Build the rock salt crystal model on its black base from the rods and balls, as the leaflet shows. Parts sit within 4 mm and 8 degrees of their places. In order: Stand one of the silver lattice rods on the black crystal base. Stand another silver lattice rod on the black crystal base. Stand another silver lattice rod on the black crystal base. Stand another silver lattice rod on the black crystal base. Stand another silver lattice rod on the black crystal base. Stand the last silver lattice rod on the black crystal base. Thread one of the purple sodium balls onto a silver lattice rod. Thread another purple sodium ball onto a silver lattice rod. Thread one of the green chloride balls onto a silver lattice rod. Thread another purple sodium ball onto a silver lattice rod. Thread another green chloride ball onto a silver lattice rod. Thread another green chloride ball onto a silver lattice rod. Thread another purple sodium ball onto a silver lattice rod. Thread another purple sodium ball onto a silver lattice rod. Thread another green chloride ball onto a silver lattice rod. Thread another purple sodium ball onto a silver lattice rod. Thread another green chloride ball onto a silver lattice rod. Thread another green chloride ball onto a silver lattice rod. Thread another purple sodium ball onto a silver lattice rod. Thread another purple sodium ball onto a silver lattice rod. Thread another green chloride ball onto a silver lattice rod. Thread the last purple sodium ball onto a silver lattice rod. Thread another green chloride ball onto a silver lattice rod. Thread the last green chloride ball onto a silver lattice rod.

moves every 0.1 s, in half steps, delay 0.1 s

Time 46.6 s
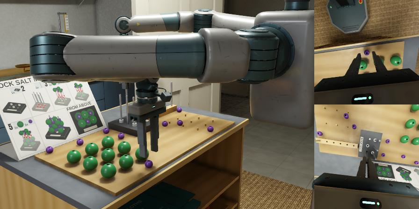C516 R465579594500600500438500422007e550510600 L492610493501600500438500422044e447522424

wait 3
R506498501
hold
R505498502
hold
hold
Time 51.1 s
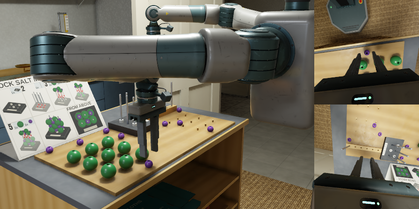C516 R499569630499600500438499422029e587505625 L492610493501600500438500422044e447522424

R595546596
R579572578
R557598554
R532600532
R516584514
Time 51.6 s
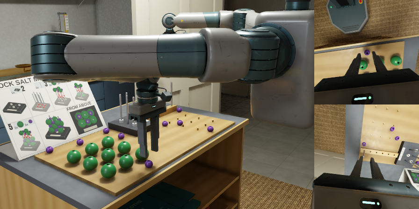C516 R515580647499600500438499422029e599512630 L492610493500600500438500422044e447522424

R505554502
R503526499
hold
hold
hold
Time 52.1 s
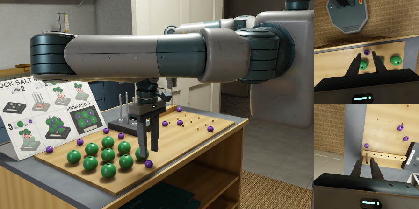C516 R517592649500600500438500422029e601518631 L492610493500600500438500422044e447522424

hold
hold
R500498496
R498498495
hold
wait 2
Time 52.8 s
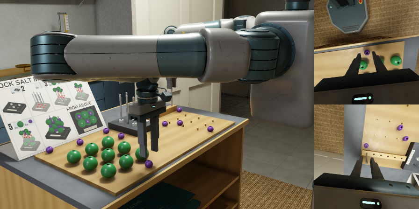C516 R516592648500600500438500422029e600518631 L492610493500600500438500422044e447522424

hold
R503496499500500500471
hold
hold
R501498498
R501492498e488492497
